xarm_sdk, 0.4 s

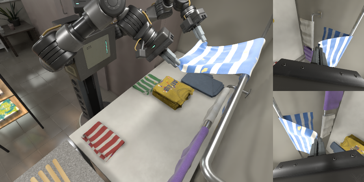R 688 -103 1349, 75 31 -58, -54 -23 -81, 3. L 705 145 1349, 77 -26 -58, 55 -19 81, 2. Base. Camera 821 -550 1649, -39 58 -72, 81 59 4
right.set_servo_cartesian([687.5, -102.6, 1348.7, -125.7, -0.2, -67.4])
right.set_gripper_position(20)
left.set_servo_cartesian([704.8, 145.1, 1349.3, 125.4, -0.1, 71.5])
left.set_gripper_position(15)
base.move(0.0, 0.0, 0.0)

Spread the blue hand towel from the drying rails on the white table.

right.set_servo_cartesian([637.1, -121.5, 1353.2, -131.9, -0.3, -66.2])
right.set_gripper_position(0)
left.set_servo_cartesian([654.4, 126.4, 1353.8, 132.0, -0.1, 72.1])
left.set_gripper_position(4)
